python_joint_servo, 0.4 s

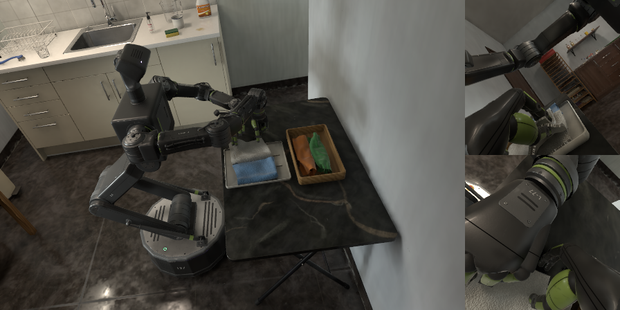R joints 90 -1 -93 60 92 -86 -29, 501 31 36, 0 -57 -82, 0 82 -57, 49, tips 15 15 125, 24 79 125, 6 79 125, -10 40 66, -22 39 59. L joints 42 44 -56 106 131 -41 -73, 392 -2 57, -1 -73 -69, 0 69 -73, 2, tips 15 -36 126, 24 -52 126, 8 -53 127, -10 -43 56, -22 -41 51. Torso joints 256. Base. Camera 525 -1177 1029, -10 74 -66, 99 0 -15
right.servo_j([1.572, -0.024, -1.618, 1.046, 1.614, -1.498, -0.498])
right.gripper.move(0.049)
right.move_thumb(0.015, 0.015, 0.125)
right.move_index(0.024, 0.079, 0.125)
right.move_middle(0.006, 0.079, 0.125)
right.move_ring(-0.010, 0.040, 0.066)
right.move_little(-0.022, 0.039, 0.059)
left.servo_j([0.735, 0.762, -0.982, 1.857, 2.290, -0.720, -1.282])
left.gripper.move(0.002)
left.move_thumb(0.015, -0.036, 0.126)
left.move_index(0.024, -0.052, 0.126)
left.move_middle(0.008, -0.053, 0.127)
left.move_ring(-0.010, -0.043, 0.056)
left.move_little(-0.022, -0.041, 0.051)
torso.move(0.256)
base.move(0.000, 0.000, 0.000)

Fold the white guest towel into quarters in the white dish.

right.servo_j([1.568, 0.022, -1.617, 1.098, 1.608, -1.496, -0.493])
right.move_little(-0.021, 0.039, 0.059)
left.gripper.move(0.000)
left.move_thumb(0.016, -0.053, 0.121)
left.move_index(0.022, -0.044, 0.123)
left.move_middle(0.006, -0.045, 0.123)
left.move_ring(-0.010, -0.043, 0.055)
left.move_little(-0.021, -0.041, 0.051)
